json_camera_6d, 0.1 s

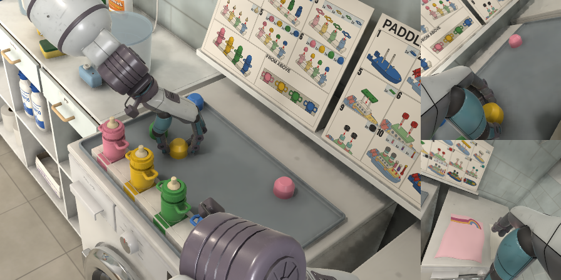R 121 246 653, -6 75 66, 96 -13 23, 119, tips 21 -14 152, 30 130 154, 6 130 154. L -78 14 1313, -5 75 66, -97 14 -22, 37, tips 21 -30 153, 34 -87 155, 9 -88 154. Camera 912, 6 -75 -66
{"right": {"position": [0.121, 0.246, 0.653], "rotation": [-0.257, -0.653, 0.713, 0.965, -0.129, 0.229], "gripper": 0.119, "thumb": [0.021, -0.014, 0.152], "index": [0.030, 0.130, 0.154], "middle": [0.006, 0.130, 0.154]}, "left": {"position": [-0.078, 0.014, 1.313], "rotation": [0.254, 0.652, -0.714, -0.966, 0.135, -0.220], "gripper": 0.037, "thumb": [0.021, -0.030, 0.153], "index": [0.034, -0.087, 0.155], "middle": [0.009, -0.088, 0.154]}}

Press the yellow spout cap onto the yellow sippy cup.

{"right": {"position": [0.121, 0.246, 0.654], "rotation": [-0.257, -0.653, 0.713, 0.965, -0.129, 0.229], "gripper": 0.119, "thumb": [0.021, -0.014, 0.152], "index": [0.030, 0.130, 0.154], "middle": [0.006, 0.130, 0.155]}, "left": {"position": [-0.077, 0.002, 1.299], "rotation": [0.253, 0.652, -0.714, -0.966, 0.135, -0.219], "gripper": 0.020, "thumb": [0.025, -0.062, 0.143], "index": [0.032, -0.070, 0.150], "middle": [0.008, -0.072, 0.149]}}
